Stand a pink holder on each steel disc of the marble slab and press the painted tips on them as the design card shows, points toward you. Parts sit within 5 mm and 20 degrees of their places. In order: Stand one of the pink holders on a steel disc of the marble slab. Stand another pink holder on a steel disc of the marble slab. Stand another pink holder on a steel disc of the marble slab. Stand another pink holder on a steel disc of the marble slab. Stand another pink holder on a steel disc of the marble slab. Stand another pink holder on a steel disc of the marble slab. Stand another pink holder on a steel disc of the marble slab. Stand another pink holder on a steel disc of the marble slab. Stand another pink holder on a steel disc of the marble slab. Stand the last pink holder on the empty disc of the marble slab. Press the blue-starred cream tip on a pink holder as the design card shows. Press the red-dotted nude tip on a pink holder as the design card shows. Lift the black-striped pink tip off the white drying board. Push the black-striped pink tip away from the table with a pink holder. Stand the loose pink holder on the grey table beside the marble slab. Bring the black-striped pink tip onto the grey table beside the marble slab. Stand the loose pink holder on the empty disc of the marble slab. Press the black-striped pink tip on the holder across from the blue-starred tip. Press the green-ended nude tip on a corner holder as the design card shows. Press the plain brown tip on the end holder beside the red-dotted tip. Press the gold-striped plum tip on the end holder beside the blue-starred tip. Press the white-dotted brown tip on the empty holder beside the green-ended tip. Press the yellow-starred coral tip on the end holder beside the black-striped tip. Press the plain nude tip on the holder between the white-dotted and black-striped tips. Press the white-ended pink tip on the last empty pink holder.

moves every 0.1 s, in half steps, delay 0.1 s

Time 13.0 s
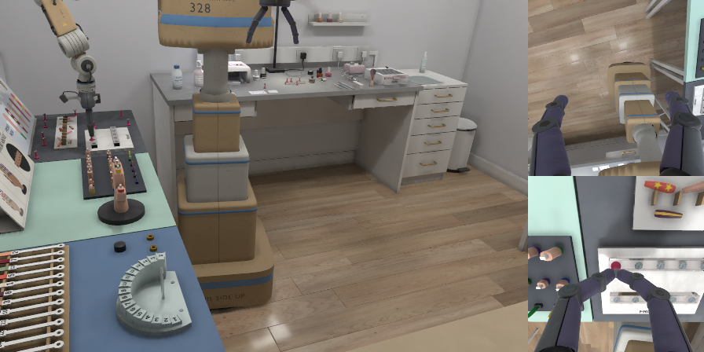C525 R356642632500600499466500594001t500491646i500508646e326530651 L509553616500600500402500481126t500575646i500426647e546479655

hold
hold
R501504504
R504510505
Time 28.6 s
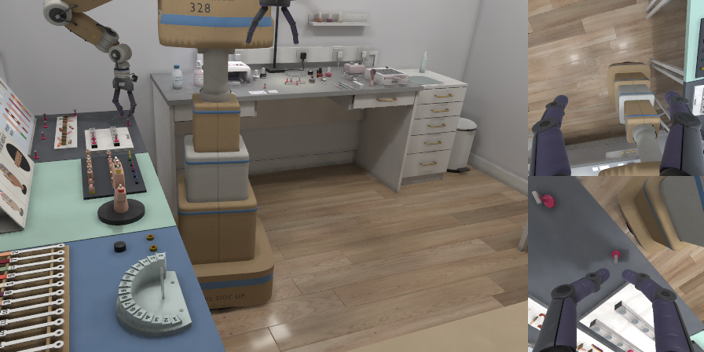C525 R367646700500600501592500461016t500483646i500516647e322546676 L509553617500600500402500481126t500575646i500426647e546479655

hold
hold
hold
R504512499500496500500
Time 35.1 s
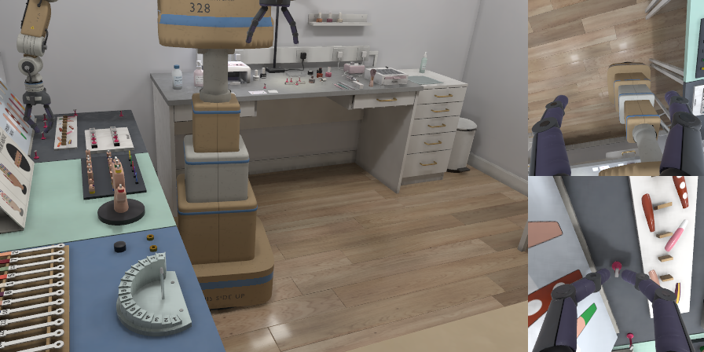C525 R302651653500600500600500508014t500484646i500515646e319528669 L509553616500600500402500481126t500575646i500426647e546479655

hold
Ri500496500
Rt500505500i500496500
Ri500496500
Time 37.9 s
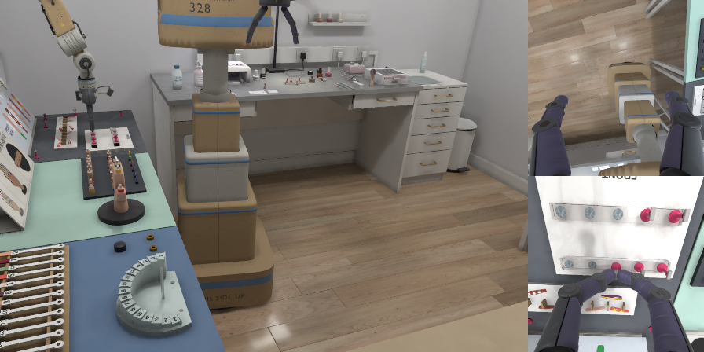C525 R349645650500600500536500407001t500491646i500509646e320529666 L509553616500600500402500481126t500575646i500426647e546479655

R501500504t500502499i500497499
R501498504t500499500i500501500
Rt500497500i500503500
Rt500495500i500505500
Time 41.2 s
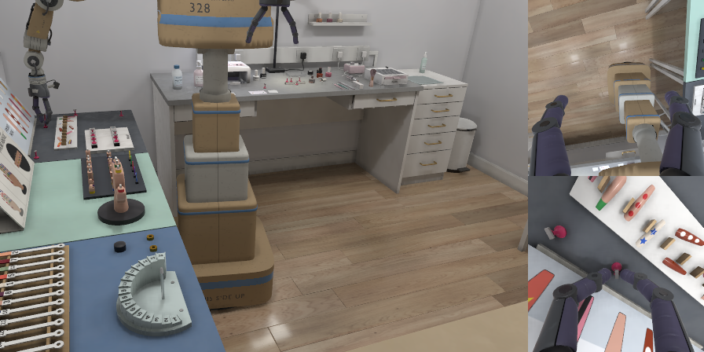C525 R290652683501600500584500445009t500486646i500512647e319533674 L509553616500600500402500481126t500575646i500426647e546479655

Rt500506500i500494500
Rt500501499i500498499
Rt500504497i500492495
Rt500507496i500488493
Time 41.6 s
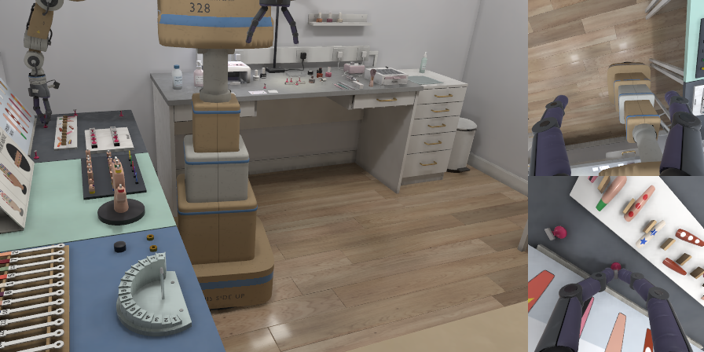C525 R290652683500600500584500445003t500490647i500510648e319533674 L509553617500600500402500481126t500575646i500426647e546479655

R504494501t500509496i500487494
R514480497500502500500
R529464492501506502500i500489495
R561464481498514501500
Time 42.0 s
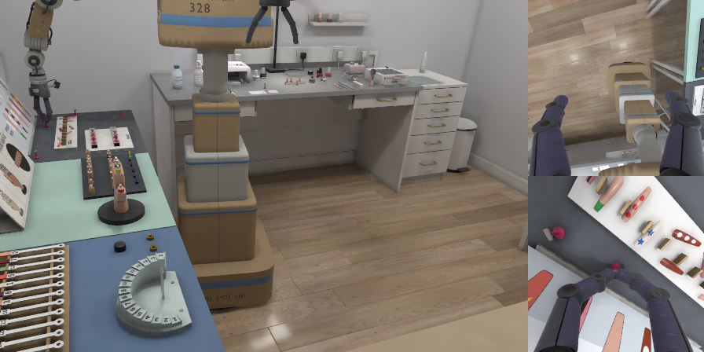C525 R292651683500600500583500445001t500490646i500508646e318531674 L509553616500600500402500481126t500575646i500426647e546479655

R594472471500522500500
R611478465500526500500
R612482464499526498500
R615484465501526497500
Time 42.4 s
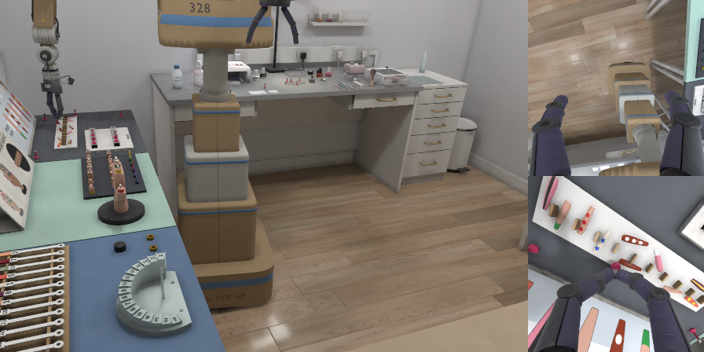C525 R309645677499600500574501433001t500490646i500508646e317519675 L509553616500600500402500481126t500575646i500426647e546479655

R613486466501524497500
R612488464499524498500
R612490464500526500500
R612490464500526500500
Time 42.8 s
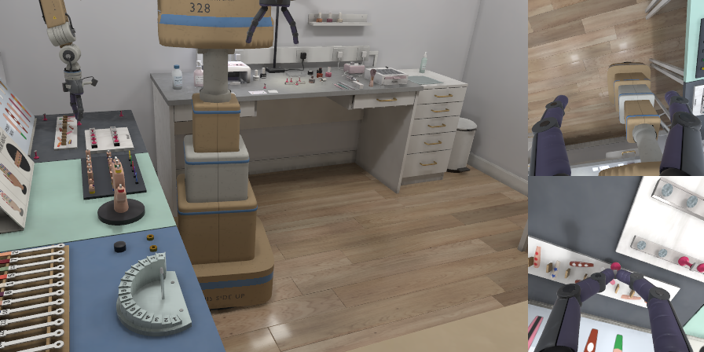C525 R333642669500600500561500420001t500490646i500508646e317518674 L509553616500600500402500481126t500575646i500426647e546479655

R614492464500526500500
R609496466500524500500
R597498469500522500500
R571504478500518500500
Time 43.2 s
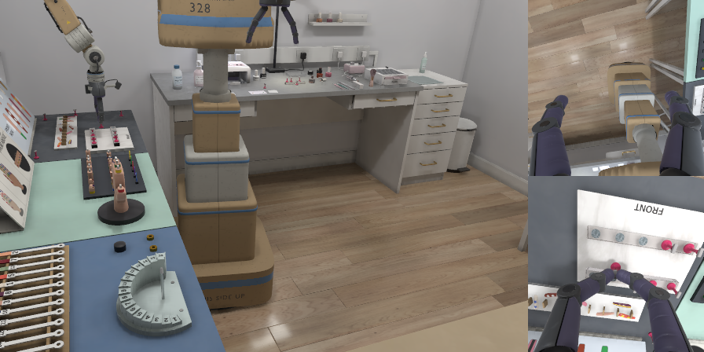C525 R356641660500600500545500411001t500490646i500508646e319528668 L509553616500600500402500481126t500575646i500426647e546479655

R546508487500512500500
R524506496
hold
hold
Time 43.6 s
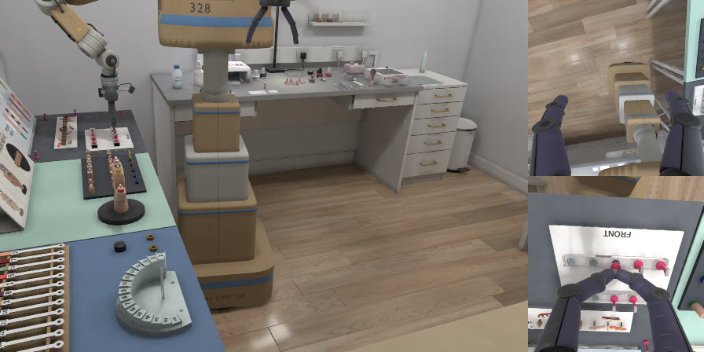C525 R367643656500600500537500407001t500490646i500508646e323537661 L509553616500600500402500481126t500575646i500426647e546478655

hold
R501504502
R501510502
R501512502
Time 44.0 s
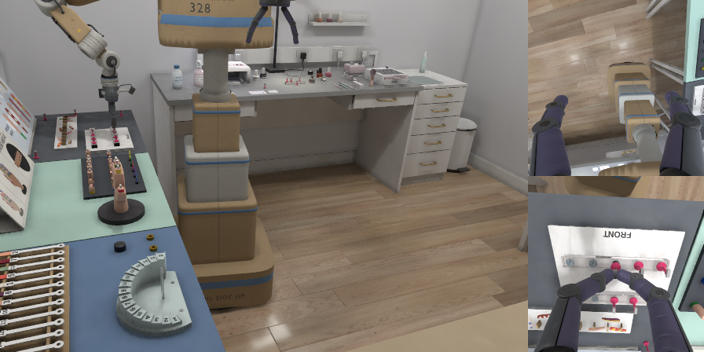C525 R367644656500600500537500407001t500490646i500508646e323538661 L509553616500600500402500481126t500575646i500426647e546478655

R503508501t500506497i500492496
Rt500502499i500497499
Rt500499500i500501500
Rt500497500i500503500
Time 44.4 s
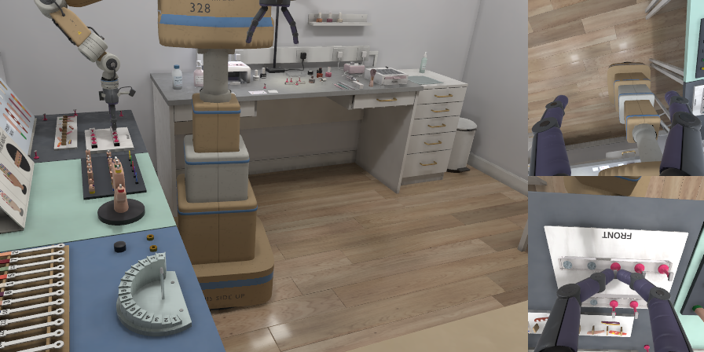C525 R367645656500600500537500407002t500490646i500508646e324539661 L509553616500600500402500481126t500575646i500426647e546478655

Rt500495500i500505500
hold
Ri500504500
hold
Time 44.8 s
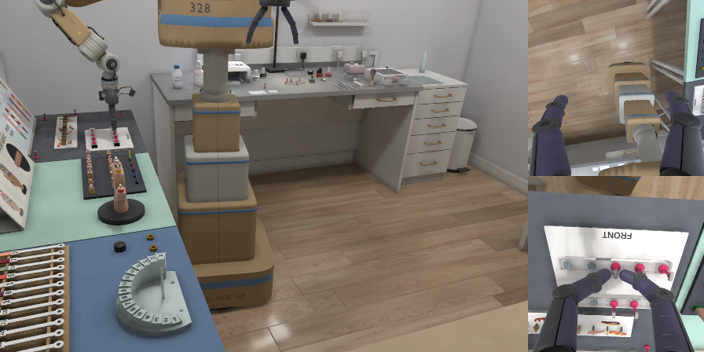C525 R367645656500600500537500407011t500485646i500513646e323539661 L509553616500600500402500481126t500575646i500426647e546479655

R501494504i500502500
R499472509500498500500
R495454523500490500500
R490468565499472498500
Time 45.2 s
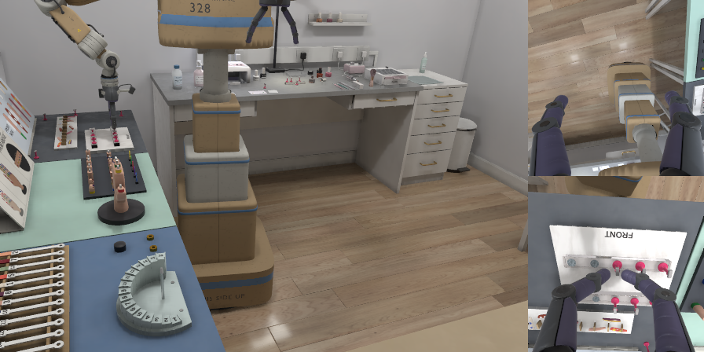C525 R367642657500600500538500407013t500485646i500515646e323538662 L509553616500600500402500481126t500575646i500426647e546479655

R481494608499454498500
R476504628500444500500
R472506630500442500500
R471506628498442501500
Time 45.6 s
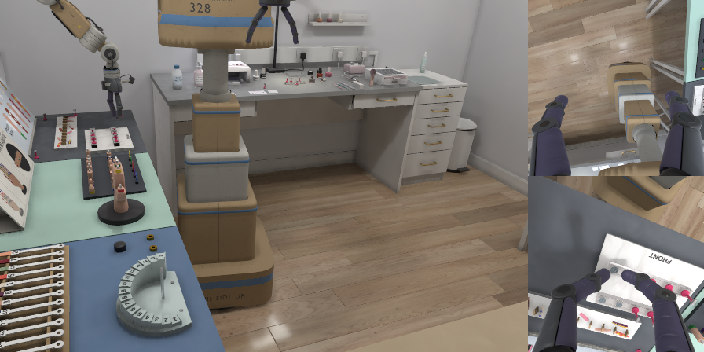C525 R363641679500600501566500425014t500484646i500515646e319531670 L509553617500600500402500481126t500575646i500426647e546478655

R468508631498442501500
R468508629498442501500e511560539
R469510628498442501500
R474514623498444501500
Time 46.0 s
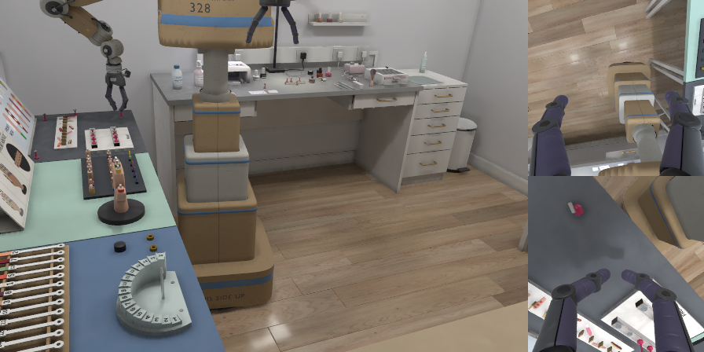C525 R357643706500600501591500459014t500484646i500515646e319539677 L509553617500600500402500481126t500575646i500426647e546479655

R476516618498448501500e520554567
R484518590498462501500
R491516560498476501500
R497510528501488502500
